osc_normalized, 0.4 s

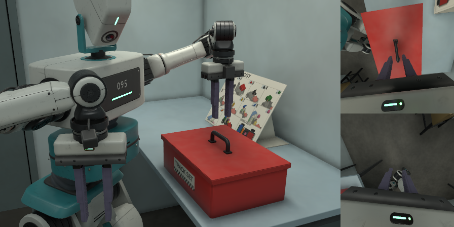R 310 -331 965, 0 0 -100, -85 -52 0, 36. L 368 230 1026, 1 -1 -100, 62 79 0, 35. Base. Camera 736 -811 1375, -45 84 -30, 88 47 -1

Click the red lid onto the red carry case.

[0.000, 0.000, 0.000, 0.000, 0.000, 0.000, 0.44, -0.001, 0.000, 0.115, 0.000, 0.000, 0.000, 0.45, 0.000, 0.000, 0.000]
